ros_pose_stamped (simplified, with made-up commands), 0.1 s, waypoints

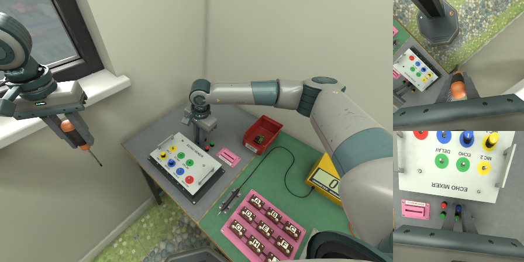R 587 -125 22, 0 0 -100, 82 57 1, 18. L 477 227 256, 1 0 -100, -3 100 0, 29. Base. Head -12 49. Camera 133 -15 628, 64 -14 -75, -21 -98 0
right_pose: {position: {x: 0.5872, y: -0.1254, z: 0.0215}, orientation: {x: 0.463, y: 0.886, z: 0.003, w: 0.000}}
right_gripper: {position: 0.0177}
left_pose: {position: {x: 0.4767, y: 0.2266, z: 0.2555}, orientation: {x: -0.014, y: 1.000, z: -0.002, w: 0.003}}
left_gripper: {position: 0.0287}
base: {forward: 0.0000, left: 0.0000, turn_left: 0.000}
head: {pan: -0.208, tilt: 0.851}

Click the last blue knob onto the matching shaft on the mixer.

right_pose: {position: {x: 0.5868, y: -0.1248, z: 0.0463}, orientation: {x: 0.463, y: 0.887, z: 0.000, w: 0.003}}
right_gripper: {position: 0.0000}
left_pose: {position: {x: 0.4766, y: 0.2264, z: 0.2558}, orientation: {x: -0.016, y: 1.000, z: 0.000, w: 0.001}}
left_gripper: {position: 0.0000}
base: {forward: 0.0004, left: -0.0001, turn_left: 0.000}
head: {pan: -0.206, tilt: 0.851}
